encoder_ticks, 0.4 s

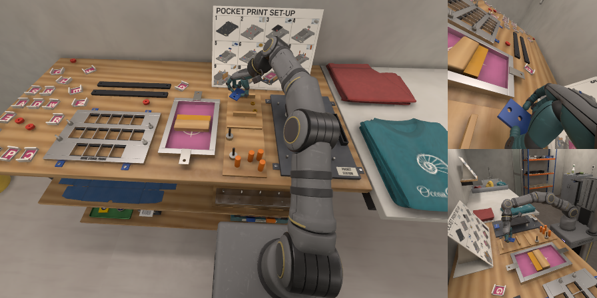R joints 4 52 18 44 20 68 -55, 621 143 63, -10 6 -99, 53 85 0, 20, tips 13 16 92, 14 60 91, 5 38 53. Torso joints 419. Base. Head 3 54. Camera 13 162 543, 58 3 -81, 5 -100 0
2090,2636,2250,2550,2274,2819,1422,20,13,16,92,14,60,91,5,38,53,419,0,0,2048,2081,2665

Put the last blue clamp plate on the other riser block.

2086,2635,2249,2523,2272,2843,1434,5,14,31,87,16,46,85,5,37,53,419,0,0,2048,2081,2665
